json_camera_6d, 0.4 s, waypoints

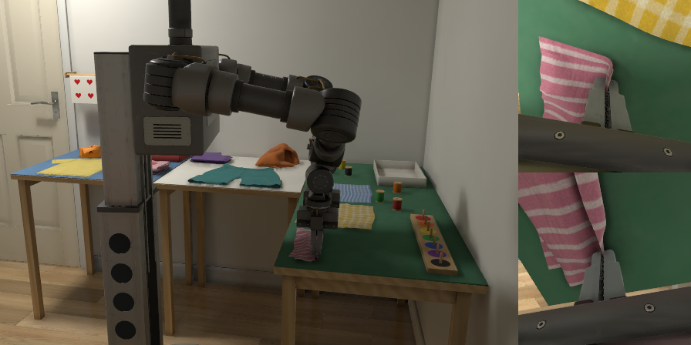R 160 217 1360, -1 97 25, 98 5 -18, 2. L 193 172 1535, -1 97 25, 98 6 -18, 3. Base. Camera 1332, 1 -97 -25
{"right": {"position": [0.160, 0.217, 1.360], "rotation": [0.185, -0.247, 0.951, 0.983, 0.052, -0.177], "gripper": 0.002}, "left": {"position": [0.193, 0.172, 1.535], "rotation": [0.188, -0.243, 0.952, 0.982, 0.060, -0.179], "gripper": 0.003}, "base": [0.000, 0.000, 0.000]}

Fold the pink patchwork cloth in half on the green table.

{"right": {"position": [0.164, 0.222, 1.361], "rotation": [0.184, -0.248, 0.951, 0.983, 0.051, -0.177], "gripper": 0.000}, "left": {"position": [0.198, 0.177, 1.536], "rotation": [0.188, -0.243, 0.952, 0.982, 0.058, -0.179], "gripper": 0.006}, "base": [0.000, 0.000, 0.000]}
